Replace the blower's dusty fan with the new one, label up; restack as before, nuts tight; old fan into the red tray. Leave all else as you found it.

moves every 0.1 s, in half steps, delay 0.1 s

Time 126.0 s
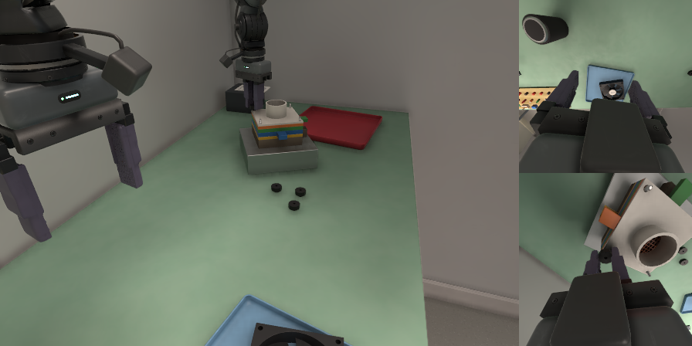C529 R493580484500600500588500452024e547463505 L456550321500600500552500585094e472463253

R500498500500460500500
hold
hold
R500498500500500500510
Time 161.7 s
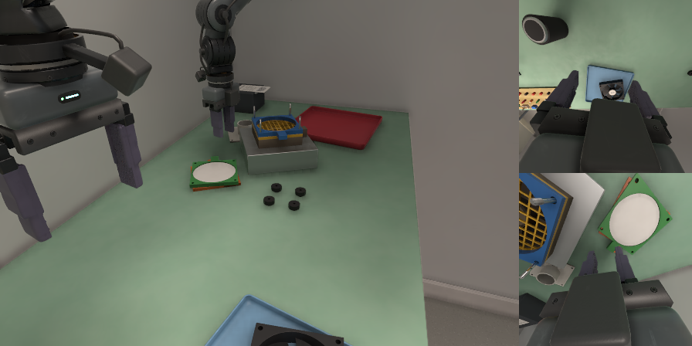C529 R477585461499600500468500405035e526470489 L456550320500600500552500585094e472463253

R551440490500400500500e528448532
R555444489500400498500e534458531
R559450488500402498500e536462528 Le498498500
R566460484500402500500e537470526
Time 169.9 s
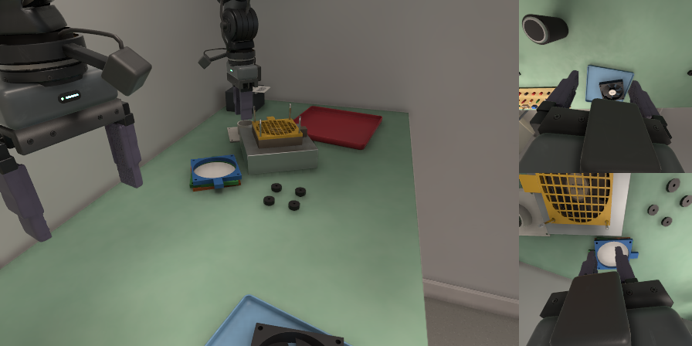C529 R490571463499600500512500401035e543475501 L456550321500600500552500585094e473464253

R543452586500596498500e573464540
R544460588500598498500e572462534
R546482590500598500500e574480527
R548510587500596500500e571498520
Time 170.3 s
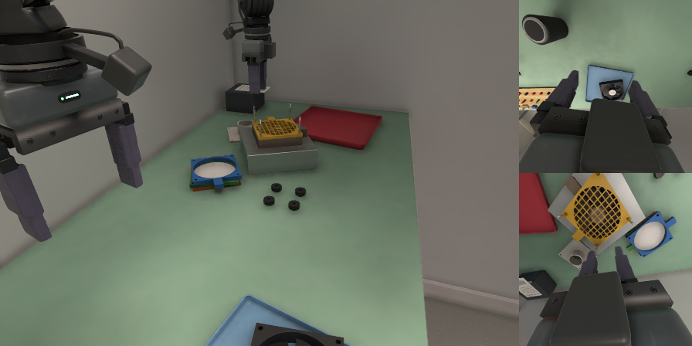C529 R499564480499600500449499414035e560468509 L456550321500600500552500585094e472463253

R538548571500596498500
R527572551500590498500
R515572527500574500500
R505558513502556500500
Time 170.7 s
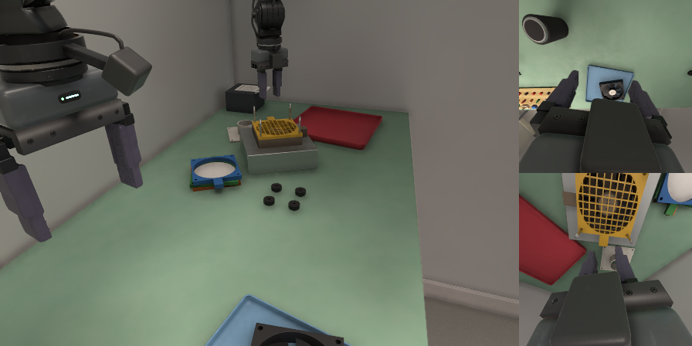C529 R505577492500600499407500465035e568474510 L456550320500600500552500585094e472463253

R500540502502536500500
R500524500500520502500
R500510500
R500502500500502500500
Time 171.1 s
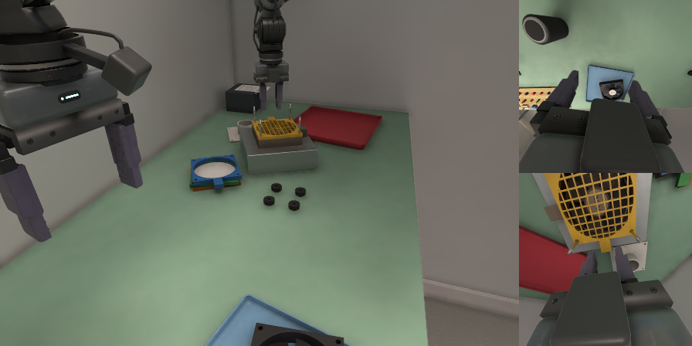C529 R505584493499600500401499483035e567478509 L456550321500600500552500585094e472463253

hold
hold
hold
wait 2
R500512500
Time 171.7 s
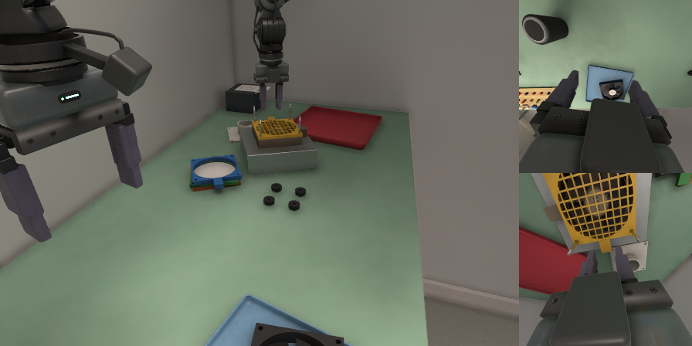C529 R505584493500600500401500483035e567478509 L456550321500600500552500585094e472463253

R500526500
R501534498
R500532500
R500526502
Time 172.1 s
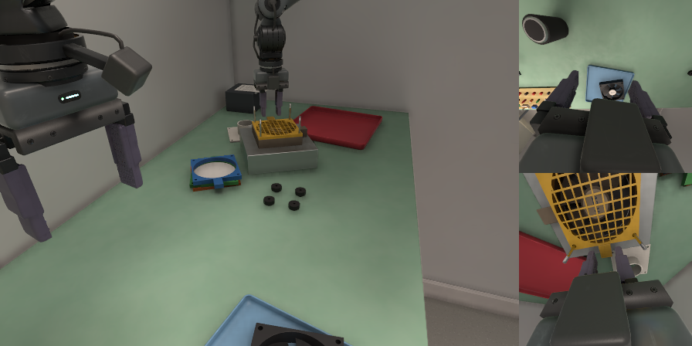C529 R505590493500600500401500483035e566481508 L456550320500600500552500585094e472463253

R498516500
hold
R500502500
hold
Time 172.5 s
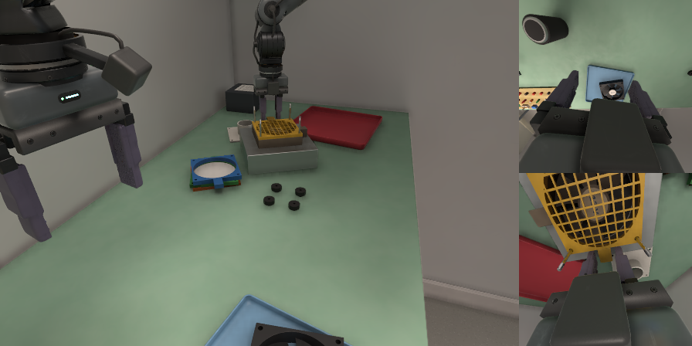C529 R505592493500600500401500483035e565483508 L456550321500600500552500585094e472463253

hold
R500500500500498500465
hold
hold
hold
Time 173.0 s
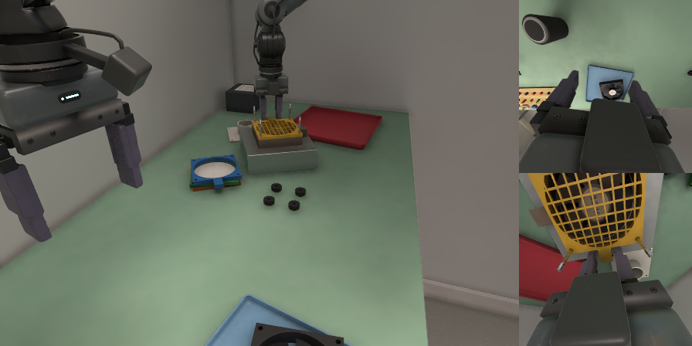C529 R505592493500600500402500482035e565483508 L456550321500600500552500585094e472463253

hold
hold
hold
hold
R500484500
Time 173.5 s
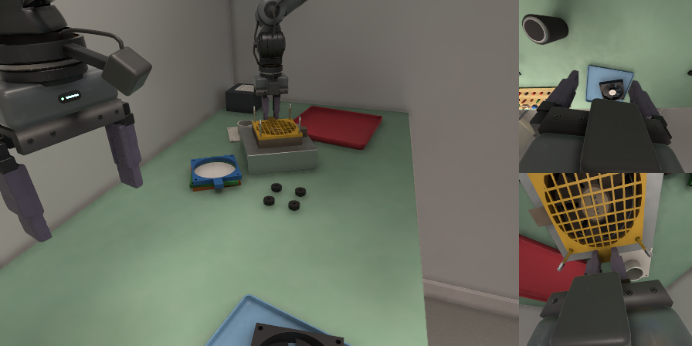C529 R505592493500600500402500482021e565483508 L456550320500600500552500585094e472463253

R502468500
R500454502
R500446500
R500440500
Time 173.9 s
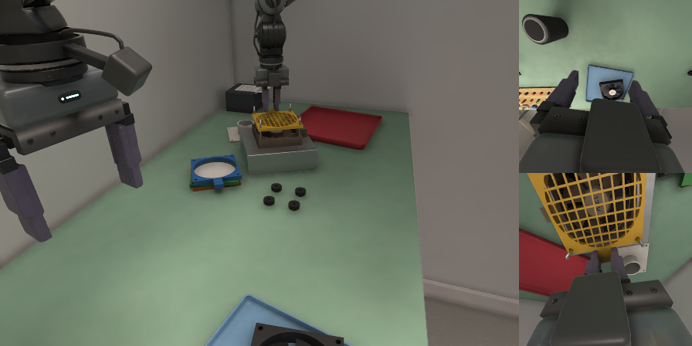C529 R505583493500600500402500482021e568478509 L456550321500600500552500585094e472463253

R493444498
R468460479500502500500
R441476459
R423490446500502498500
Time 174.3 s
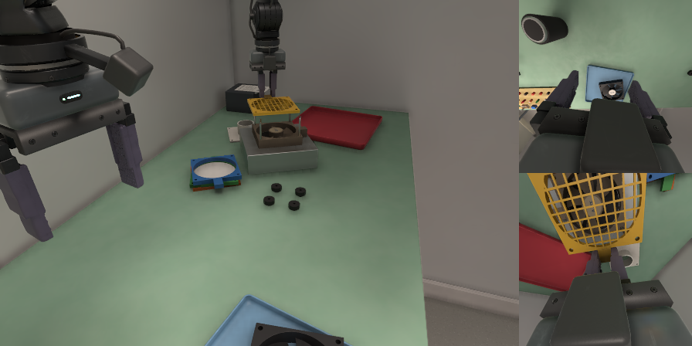C529 R498574488499600500401499483021e563476509 L456550321500600500552500585094e472463253

R417498444
R412502443500504500500
R414508443
R421524445500502502500
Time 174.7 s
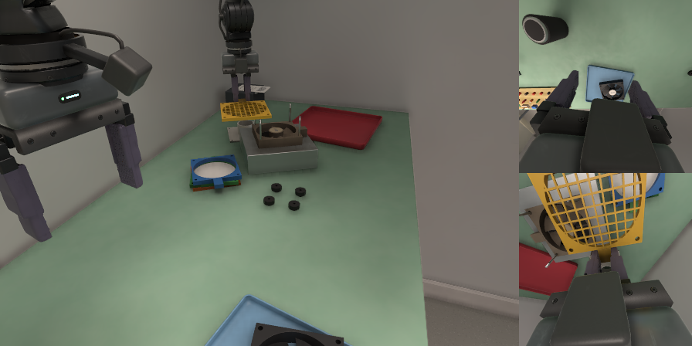C529 R480574475500600500401500485021e543479500 L456550321500600500552500585094e472463253

R426544450500502502500
R441566459500502500500
R453582468500502500500
R473588480500502502500e463540447
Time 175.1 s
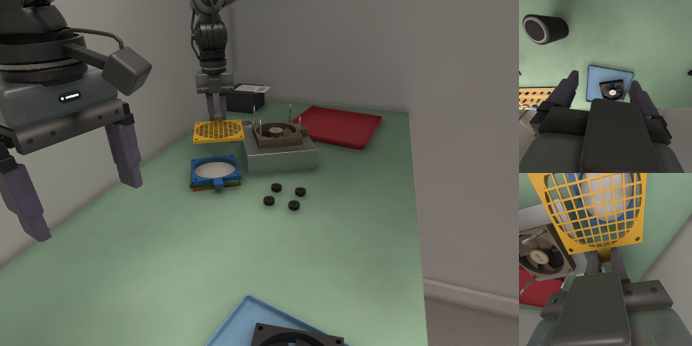C529 R466588466501600500401501487021e529487486 L456550320500600500552500585094e472463253

R485586489500502502500
R493570498
R498552500500502500500
R500532502
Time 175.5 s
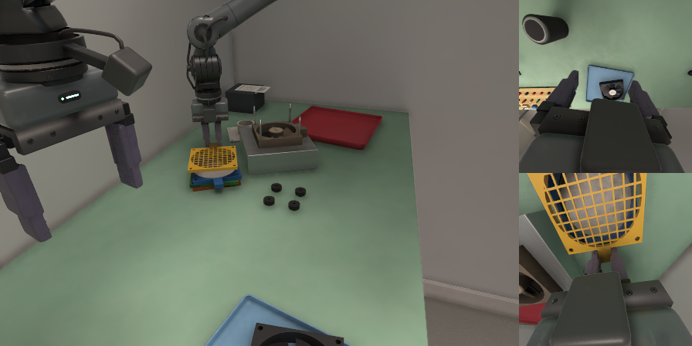C529 R464604464500600500401500488021e525495477 L456550320500600500552500585094e472463253

R500518500
R500508502
R500502500
R500500500
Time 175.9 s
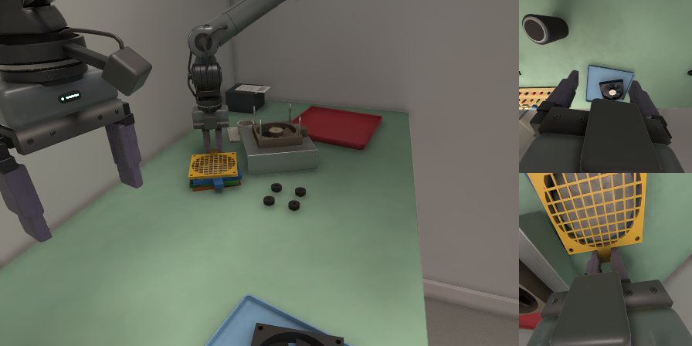C529 R464606464500600500401500489021e524496475 L456550320500600500552500585094e472463253

hold
R500500500500500500514
hold
hold
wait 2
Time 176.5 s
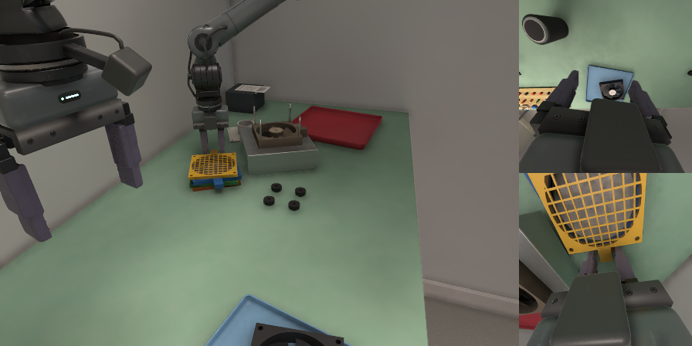C529 R464606464500600500401500489035e524496475 L456550321500600500552500585094e472463253

hold
R500486500
R502472500500504500500
R517454504500520500500
R537440508500536500500
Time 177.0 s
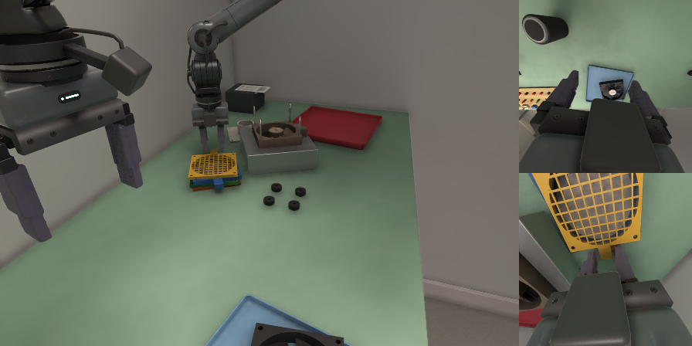C529 R464602464500600500400500492035e527493480 L456550320500600500552500585094e472463253

R555436514500546500500
R571440514500550500500
R581446513498552500500
R586452514498554499500e577480555
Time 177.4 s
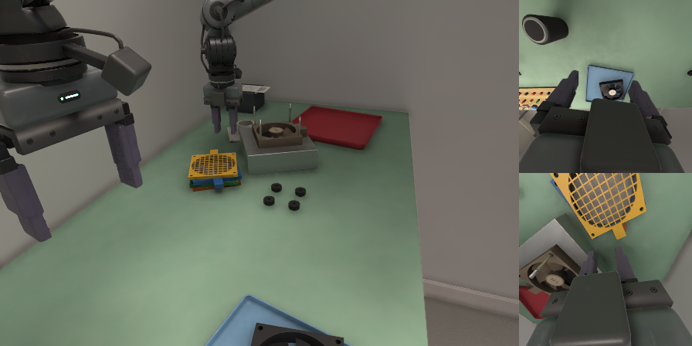C529 R478588467499600501404499527035e542490495 L456550321500600500552500585094e472463253

R588458516500554498500e570466551
R589462518500554498500e569458547
R594472516500554498500e573462540
R594480516500552498500e580474532
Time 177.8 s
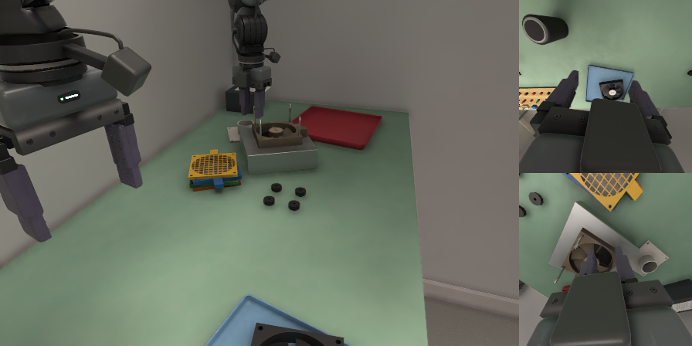C529 R497578471499600500423499564035e558482506 L456550321500600500552500585094e473463253

R594492516498552499500
R597504518498554499500
R588520516500552500500
R576534515500546500500
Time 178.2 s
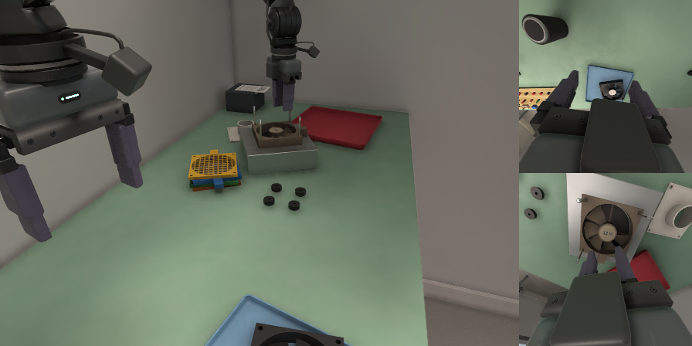C529 R518578475500600500455500589035e578480510 L456550321500600500552500585094e472463253

R549540509500536500500
R526540504500526500500
R509530502500518500500
R502518501500510500500
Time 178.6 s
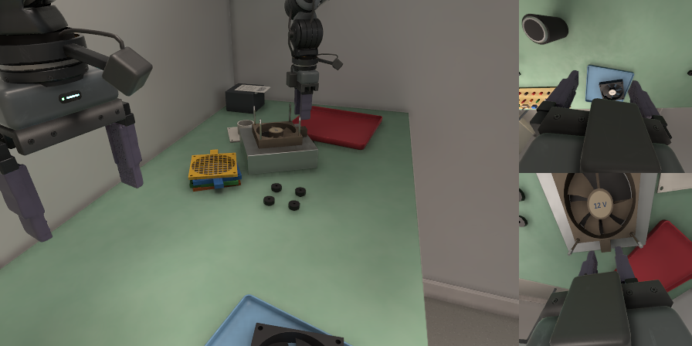C529 R528586477500600500479500598035e585483510 L456550320500600500552500585094e472463253

R500508500500504500500
hold
hold
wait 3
R498512500
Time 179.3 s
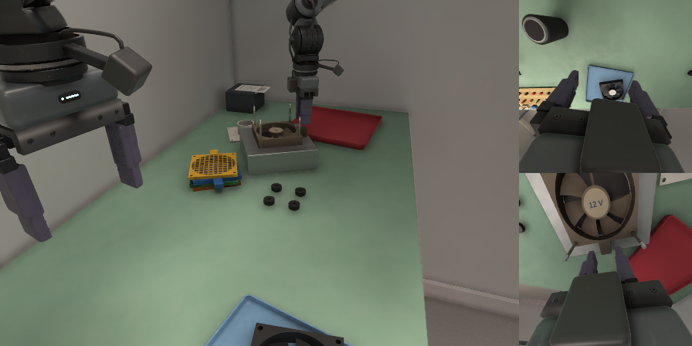C529 R528588477500600500482500598035e585483510 L456550321500600500552500585094e472463253

R498526500
R500534500
R502532500
R500524500
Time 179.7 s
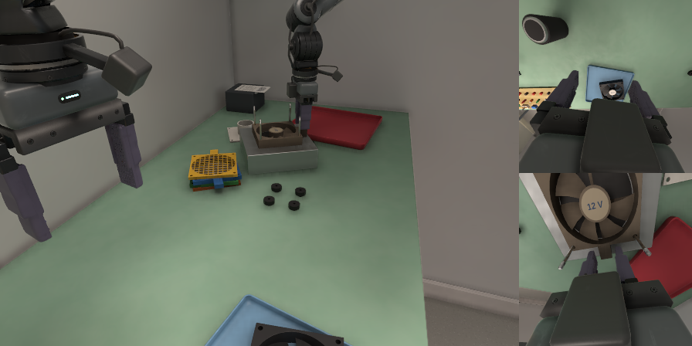C529 R528593477500600500482500598035e583487508 L456550320500600500552500585094e472463253

R500516500
R498508500
hold
hold
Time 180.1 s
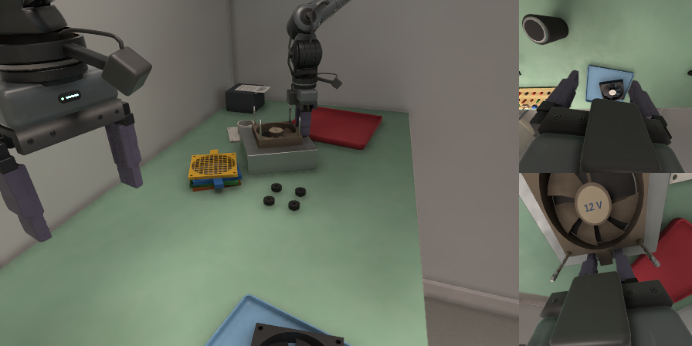C529 R528596477500600500482500598035e583488508 L456550321500600500552500585094e472463253

hold
R500500500500500500465
hold
hold
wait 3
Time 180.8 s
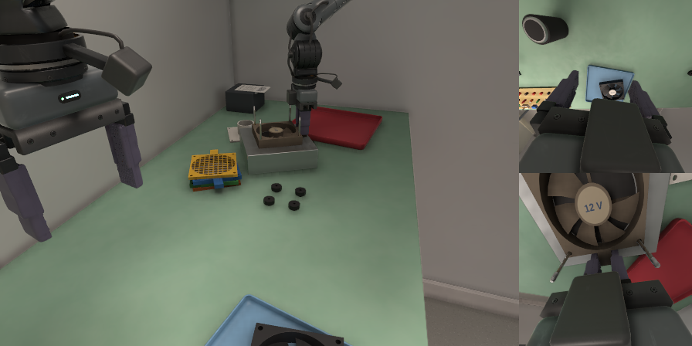C529 R528597477500600500482500598022e583488508 L456550321500600500552500585094e472463253

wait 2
R500486500
R500472500
R500454500
R500438500
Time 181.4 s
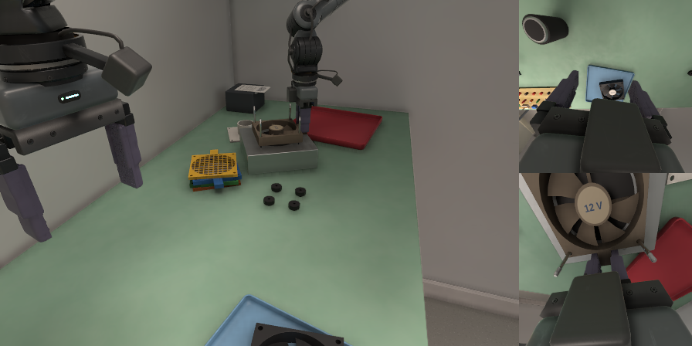C529 R528592477500600500482500598022e584485509 L456550320500600500552500585094e472463253

R500432500
R500436502
R500448500
R500462500
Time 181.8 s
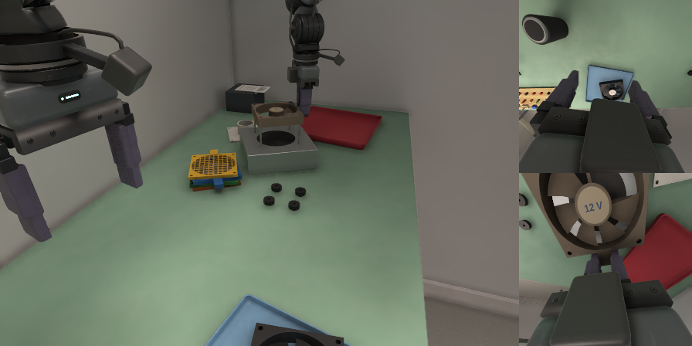C529 R528578477500600500482500598022e587480511 L456550321500600500552500585094e472463253

R498474500
R498484500
hold
R500498500
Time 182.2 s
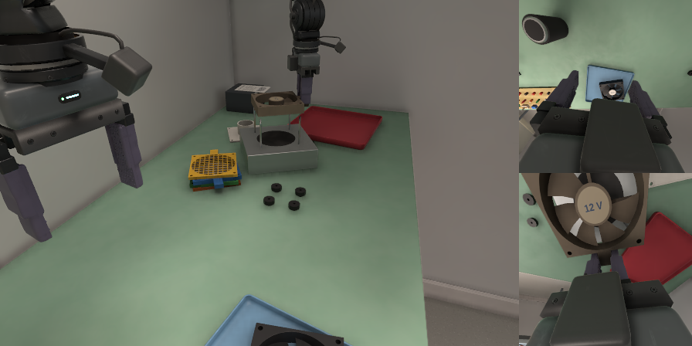C529 R528573477500600500482500598022e587478511 L456550320500600500552500585094e472463253

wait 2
B499500500
B491498500
B480495500
B474494500
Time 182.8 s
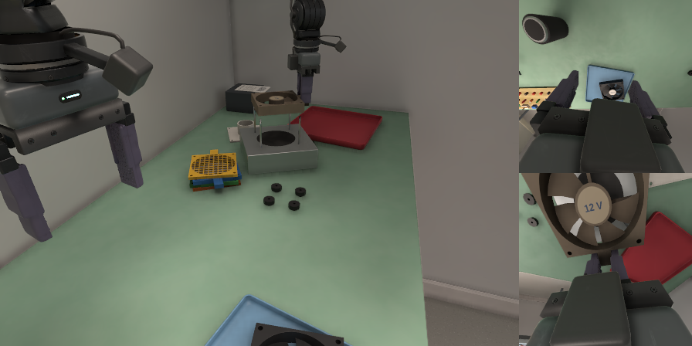C529 R530573476500600500482500598022e591478510 L458550320500600500552500585094e476463252

B478495500
hold
hold
hold
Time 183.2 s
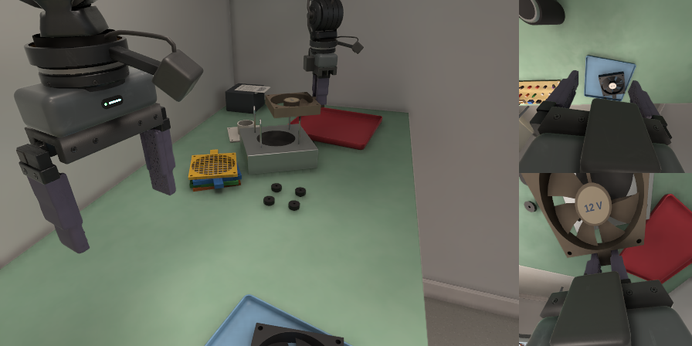C529 R538573474500600500482500598022e597478508 L466551317500600500552500585094e482463250

hold
hold
hold
R506490509500504500500
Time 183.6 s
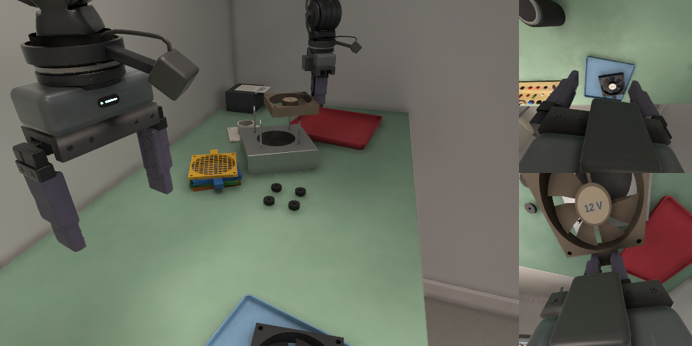C529 R537573474500600500482500598022e596478508 L465550317500600500552500585094e482463250

R518482522500510500500
R533484543500516500500
R546492561500520500500
R555496573500524502500
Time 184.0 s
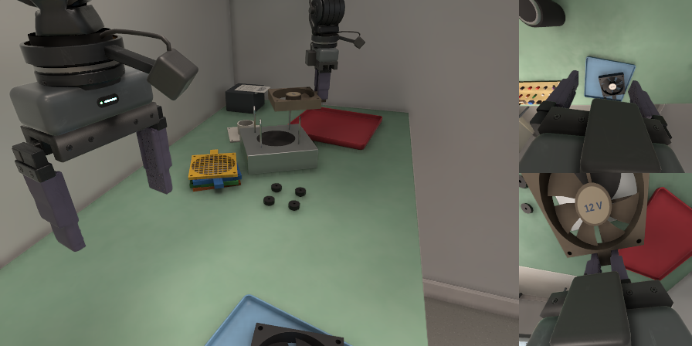C529 R544570483500600500493500600022e606474508 L465550317500600500552500585094e482463250

R560498578500526502500
R560506578500526500500
R558514577500526500500
R555526575500526502500
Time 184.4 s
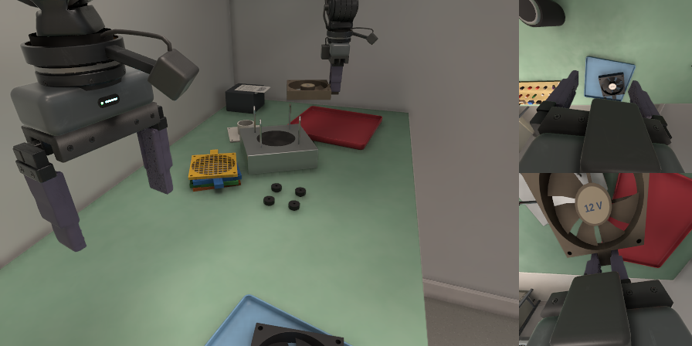C529 R555571498500600500511500599022e621468505 L465550317500600500552500585094e482463250

R554540571500526502500
R548554564500526500500
R543566558502524500500
R536572547502524501500
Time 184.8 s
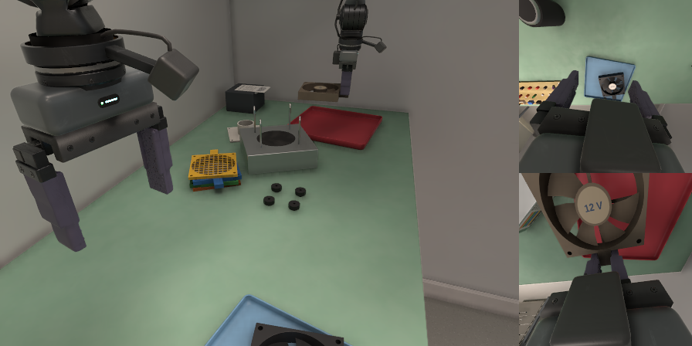C529 R567584515500600500533500594022e624469504 L465550317500600500552500585094e482463250

R527572537500524502500
R521560526500518500500
R512544518502512500500
R507528513502508501500
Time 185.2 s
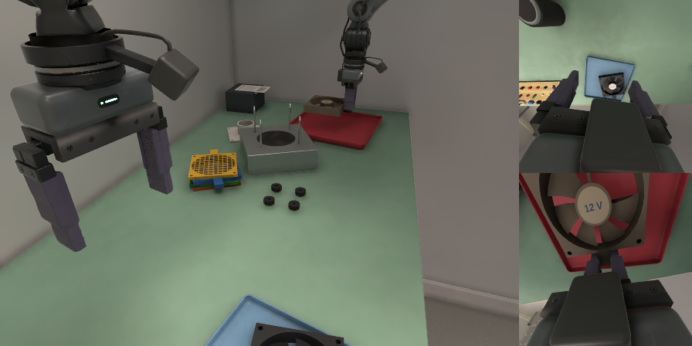C529 R572596521500600500545500589022e621474504 L465550317500600500552500585094e482463250

R506516507500506502500
hold
R500500500500500500500
hold
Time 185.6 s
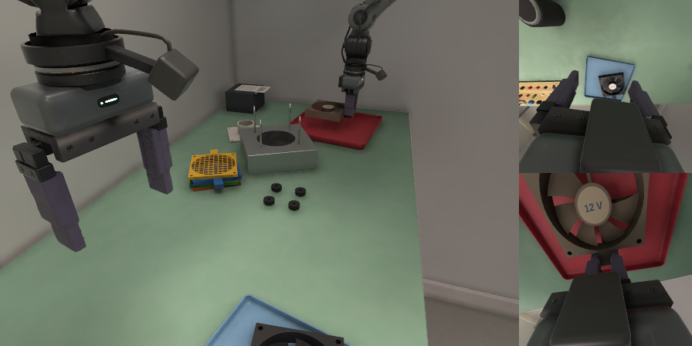C529 R573599523500600500548500588022e620475504 L465550317500600500552500585094e482463250

hold
R502512500e487502505
R502524500e484508504
R498528500
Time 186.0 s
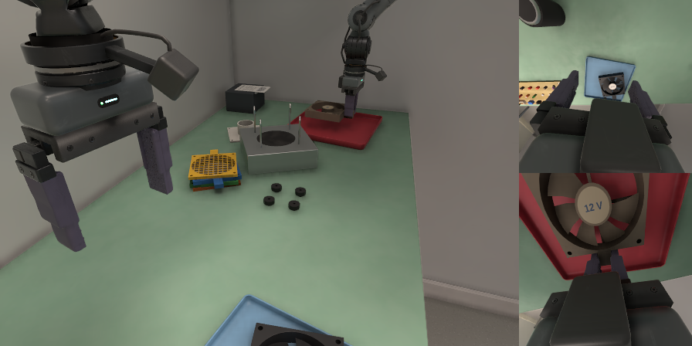C529 R573601522500600500548500588022e618476505 L465551317500600500552500585094e482463250

R501530498
R500528500
R500526500
R500520502
